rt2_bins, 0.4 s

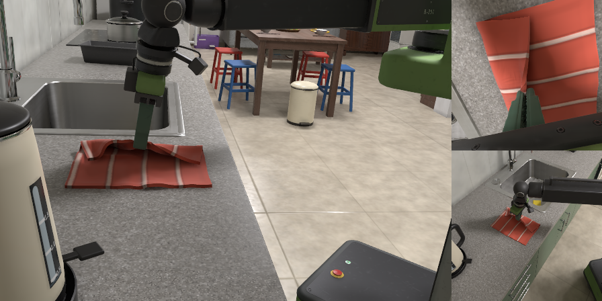R 346 868 953, 18 4 -98, -70 71 -10, 4. Camera -272 1434 1261, 55 -75 -36, -79 -61 6

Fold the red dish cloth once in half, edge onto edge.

0 93 163 131 157 142 132 255
